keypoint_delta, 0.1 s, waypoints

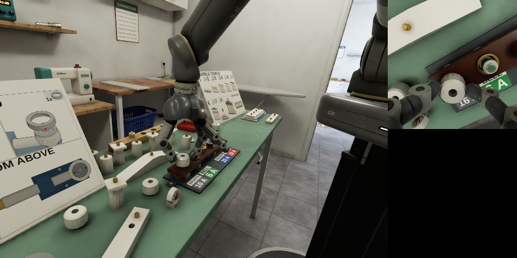R -15 266 511, 0 100 0, 91 0 42, 34, tips 0 -29 175, 30 126 155, 0 28 177, -30 126 156. Base. Camera 340, 2 34 94, 100 -7 0

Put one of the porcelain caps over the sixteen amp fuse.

R502500500511500533489500469t500510497i500500500m500486496r500500500 B500500500
